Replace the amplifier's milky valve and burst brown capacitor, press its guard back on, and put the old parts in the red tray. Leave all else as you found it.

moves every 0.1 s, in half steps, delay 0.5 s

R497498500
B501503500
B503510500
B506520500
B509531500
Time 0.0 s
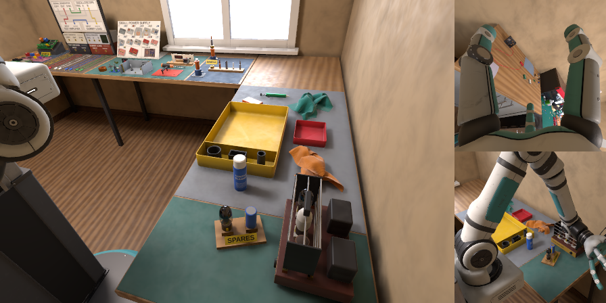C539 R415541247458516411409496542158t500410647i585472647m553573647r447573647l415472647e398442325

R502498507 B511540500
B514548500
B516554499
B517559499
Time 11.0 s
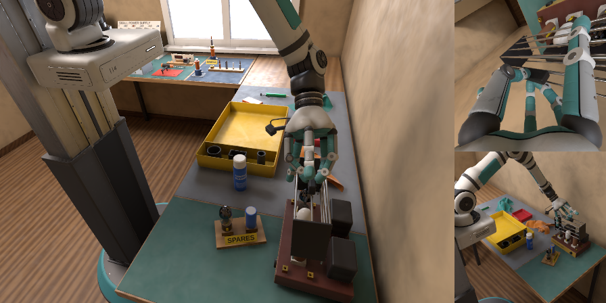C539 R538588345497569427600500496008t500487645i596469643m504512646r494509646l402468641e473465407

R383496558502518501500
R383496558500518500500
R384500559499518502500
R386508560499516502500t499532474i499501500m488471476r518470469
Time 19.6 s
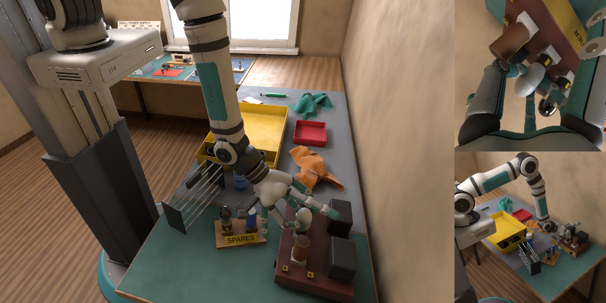C539 R539629344567564463548500588031t500478645i608464633m514521646r486520646l391465633e475490380

R500440506t500533476i494502504l505501503
R506422521500496500500i494503504l506502504
R512408544500492500500i494503504m482471479
R518412571499488502500
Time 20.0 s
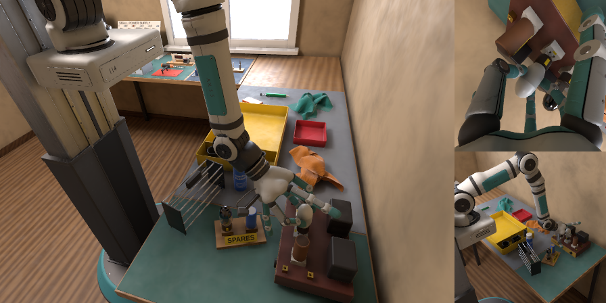C539 R539624344567564463549499587031t500478645i602467638m514521646r487520645l398467638e473485381

R527432594500480503500
R534454608499472504500
R536468612497466503500
R536476615497462503500
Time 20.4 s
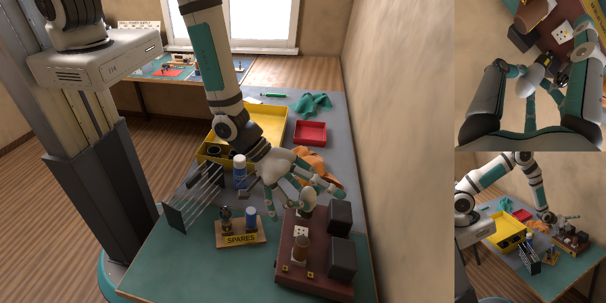C539 R541608348568564465546499589031t500478645i595469643m514521646r487520645l405469643e469471386

R533482615496458505500
R533488615493456505500
R536492615490452502500
R538494616489448501500m483471479r516473480
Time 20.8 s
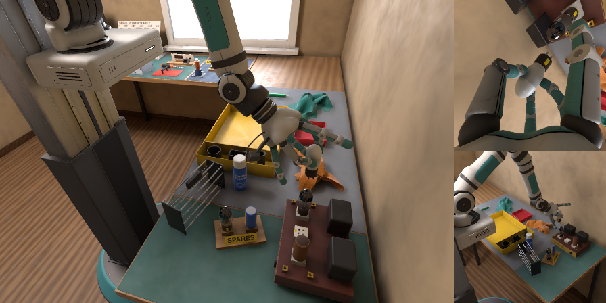C539 R548596371572565478528502596031t500478645i592471644m514521646r487520645l406470644e467461399

R535496616486446501500
R535498616483442501500
R536500615480440499500
R537506613478438495500
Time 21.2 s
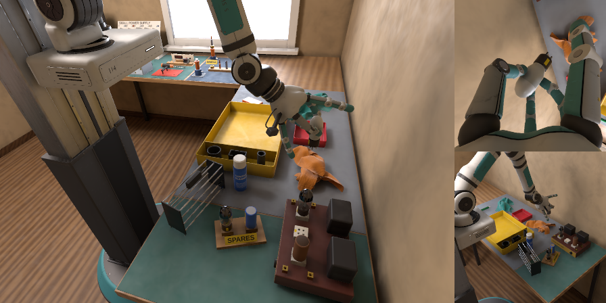C539 R557594398574567498495508600031t500478645i592471644m514521646r487520645l406470644e468459408

R536514612475434495500
R534522608474434494500
R534528602471434491500
R530538597469434490500
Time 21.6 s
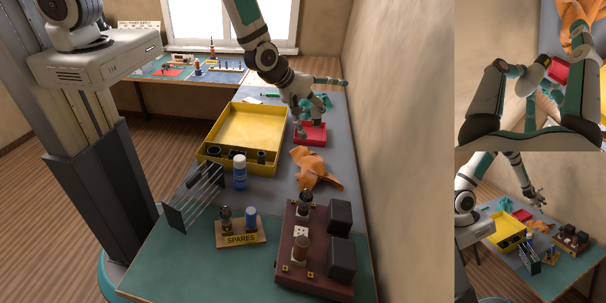C539 R565594424569569520455521587031t500478645i592471644m514521646r487519645l406470644e472461417

R527544589468436488500
R525548582466436487500m483470479r516472479
R523552575466438484500
R520556569465440483500
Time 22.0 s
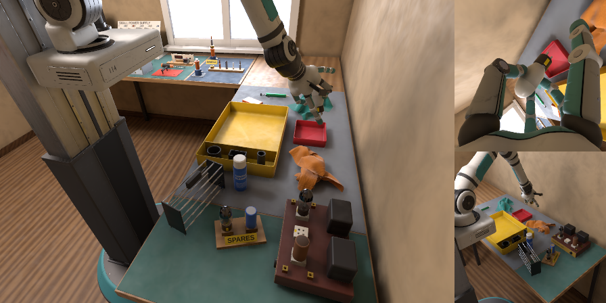C539 R573599449558572537422538549031t500478645i592471644m514521646r487519645l406470644e478470425

R519558564465440483500
R517554557465444483500
R512550547467450483500
R507532532476466488500
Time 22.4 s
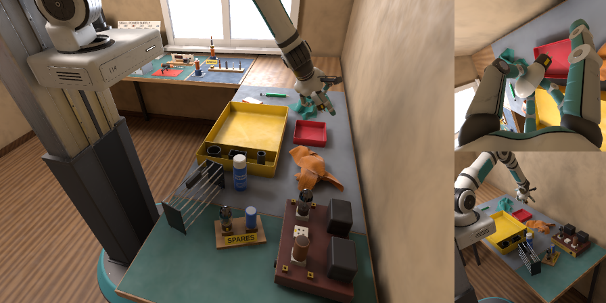C539 R579610468546578543415552496031t500478645i592471644m514521646r487519645l406470644e484484433

R501512511490486494500
R499498502
hold
hold
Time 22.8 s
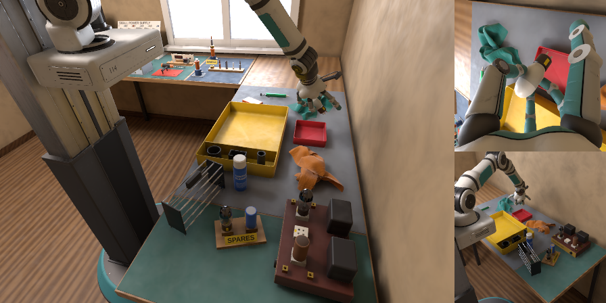C539 R583623481538584539433554449031t500478645i592471644m514521646r487519645l406470644e487499441

hold
hold
R494496498m484470478r515472479
hold
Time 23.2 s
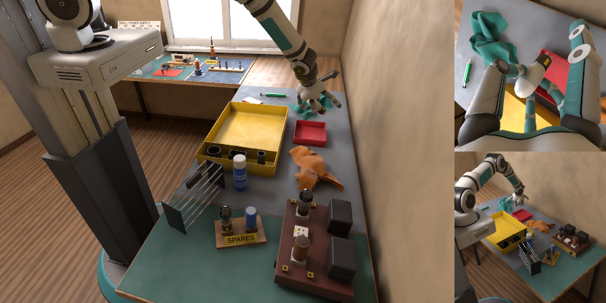C539 R583625483538585538438553442031t500478645i592471644m514521646r487519645l406470644e487501443

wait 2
R498518499
R497540497
R497558497
R500564497
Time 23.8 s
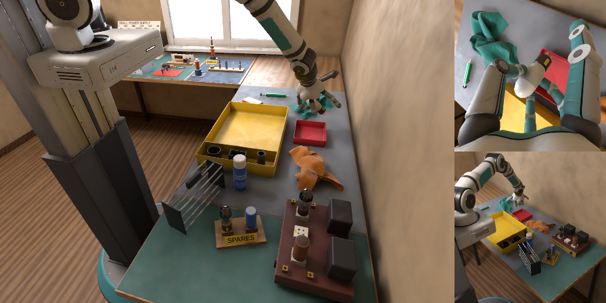C539 R583625483538585538438553442031t500478645i592471644m514521646r487519645l406470644e487501443

R498562496
R498550496
R497534497
R496520499
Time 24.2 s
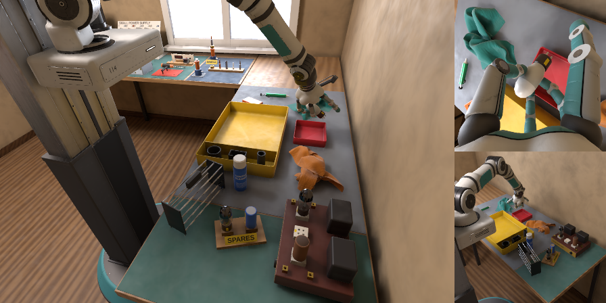C539 R583631483537585538438553442031t500478645i592471644m514521646r487519645l406470644e488505443

R498506499
Rt500533476m485469478
hold
R496496499
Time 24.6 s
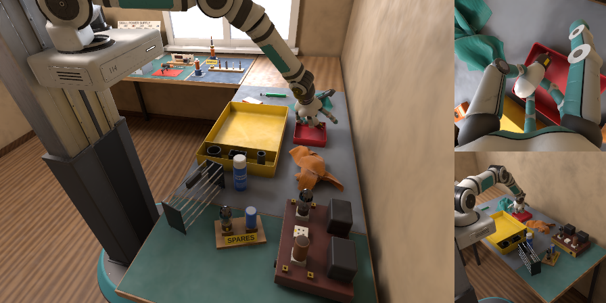C539 R583644482537585538438553442031t500478645i592471644m514521646r487519645l406470644e488518443

hold
Rt500526483m487477485r512478486
R498498499t500509495m496491496r504492496
Rt500499500m500500501r500500501
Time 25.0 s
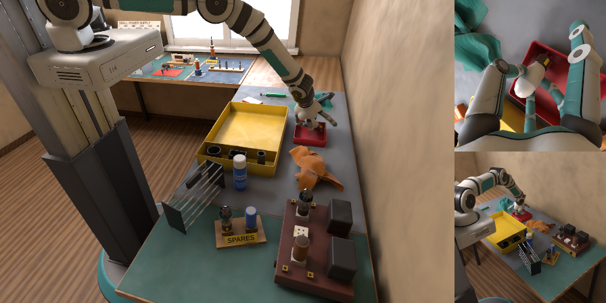C539 R583646482538585538438553442031t500478645i592471644m515520646r487519645l406470644e488522443

Rm500501500r500501500
R496498499m500501500r500501500
Rt500501499m501501499r500500499
R494494498t500498499m502502499r498501499
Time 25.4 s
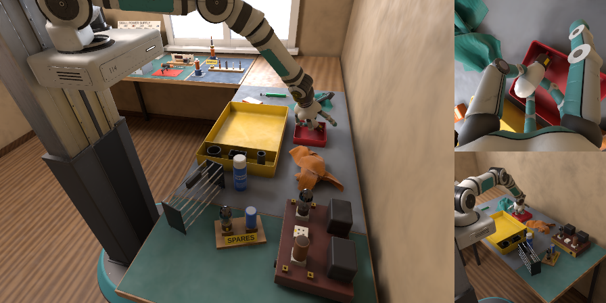C539 R584646482538585538438553442031t500477645i592471644m515520646r487519645l406470644e488522443

R486476488t500493500i507498496m504505499r495505499l494498496
R480454478t500487501i512496492m507509500r491510500l490496493
R471436470t500486501i512496492m507510501r491511501l486495490
R464430462t500487501i511496492m507510501r492511501l487496490
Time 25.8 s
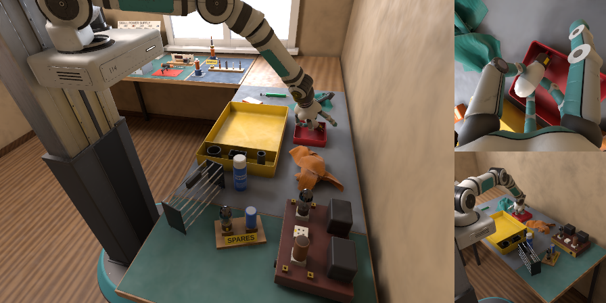C539 R583646482538585538438553442036t500475646i592471644m516522647r486521646l406470644e488522443

R456426450500502503500t500489501i510496492m507509501r493510501l490497492
R451424437499504507500t500492500i508497493
R447422426499508510500m503504500l497499497
R442424417501512511500t500498500
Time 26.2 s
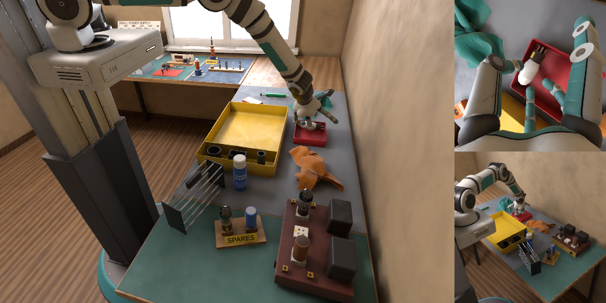C539 R580638478538584538438554442057t500464646i601468639m522530646r479529646l398467638e488509441

R437432407504514511500i503499497
R435444403505514512500l497499497
R431456399507514514500
R431466396507516514500
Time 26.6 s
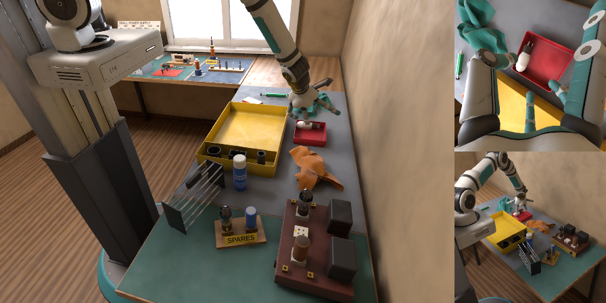C539 R572624468537586537435552444078t500453647i611464631m528538647r473538647l388464630e486493437

R430476393508518515500
R429484392510520516500
R427492391513520516500
R427498391514520514500
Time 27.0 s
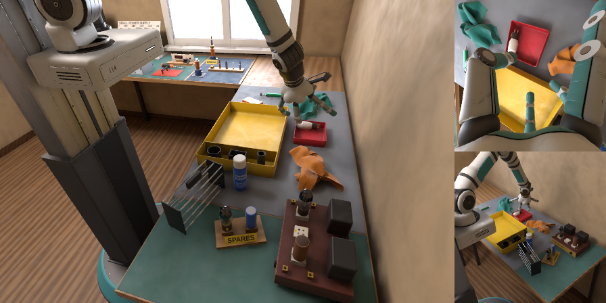C539 R557610445533587536425547454080t500452647i612464630m528539647r472539647l389464631e478471423

R429498392517520514500
R428500394517520514500
R428502394517520514500
R429504392520520514500
